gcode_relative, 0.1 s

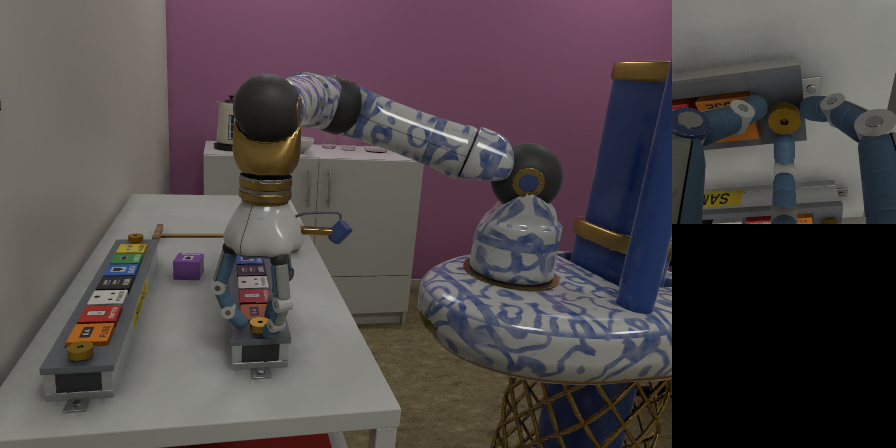R 514 150 922, 1 -1 -100, 66 75 0, 30, tips 0 -23 147, 20 12 146, -20 12 147. Base. Camera 601 730 1214, -28 -92 -28, -96 27 6

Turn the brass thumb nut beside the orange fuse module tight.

G91 G1 X-0.2 Y0.1 Z-0.6 A0.0 B0.0 C-6.5 S17.7
M100 (thumb) 0.0 1.4 0.4
M100 (index) -2.1 -1.6 0.0
